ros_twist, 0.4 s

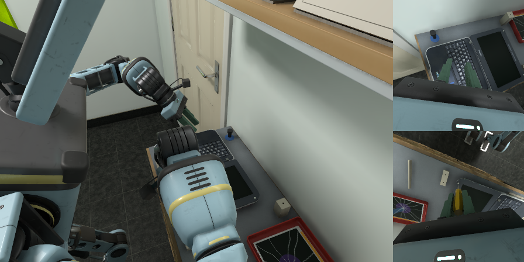R 362 -150 135, 0 1 -100, -55 83 1, 19. L 486 127 146, 55 -33 -77, -52 -86 0, 31. Base. Camera 290 -484 663, 24 72 -65, 94 -35 -3

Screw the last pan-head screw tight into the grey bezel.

right_twist: {linear: {x: 0.002, y: 0.004, z: 0.001}, angular: {x: 0.00, y: 0.02, z: -2.16}}
right_gripper: {position: 0.000}
left_twist: {linear: {x: 0.000, y: 0.000, z: 0.000}, angular: {x: 0.00, y: 0.00, z: 0.00}}
left_gripper: {position: 0.031}
cmd_vel: {linear: {x: 0.000, y: 0.000}, angular: {z: 0.000}}
